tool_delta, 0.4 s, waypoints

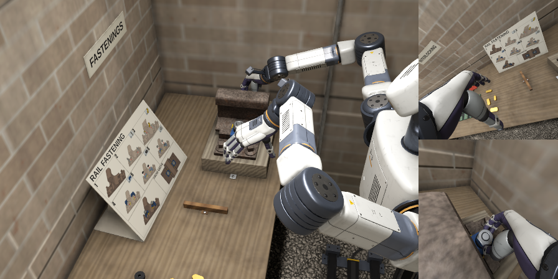R 95 1064 1445, -28 95 -10, -36 0 93, 31, tips 8 24 123, 25 70 125, 5 68 124, -10 43 56, -22 42 51. L 65 823 862, 0 100 0, 100 0 -6, 96, tips 15 12 123, 21 -106 124, 4 -106 125, -13 -107 122, -28 -104 102. Base. Camera 1223, -4 66 75, 100 6 0

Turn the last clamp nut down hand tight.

R503503502500500501510t500493500i501506500m500507500r500499500l501499500 L500499500500500500500 B500500500
